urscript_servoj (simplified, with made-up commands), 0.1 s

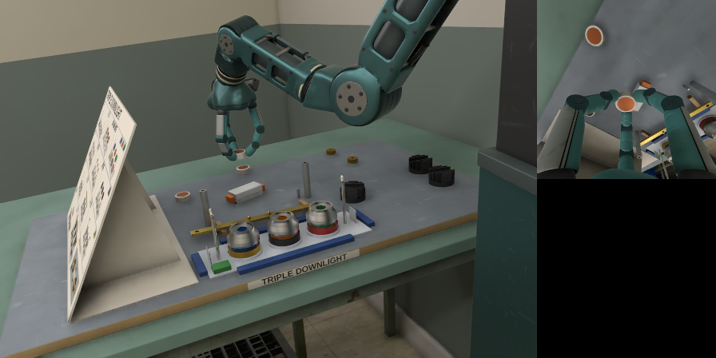R joints -40 27 91 -13 -80 -162, 478 306 927, 1 1 -100, -94 -34 -1, 27, tips 0 -21 152, 17 10 152, -21 12 152. Torso joints 719. Base. Camera -470 389 1219, 92 -13 -36, -19 -98 -11
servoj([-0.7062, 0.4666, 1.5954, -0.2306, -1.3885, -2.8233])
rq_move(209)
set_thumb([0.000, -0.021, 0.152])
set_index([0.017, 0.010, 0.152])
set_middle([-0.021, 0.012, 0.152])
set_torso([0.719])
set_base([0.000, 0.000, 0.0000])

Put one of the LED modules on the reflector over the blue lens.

servoj([-0.7968, 0.4063, 1.7687, -0.2811, -1.5251, -2.7781])
rq_move(234)
set_thumb([0.000, -0.011, 0.148])
set_index([0.004, 0.002, 0.146])
set_middle([-0.008, 0.004, 0.146])
set_base([0.000, 0.000, -0.0002])
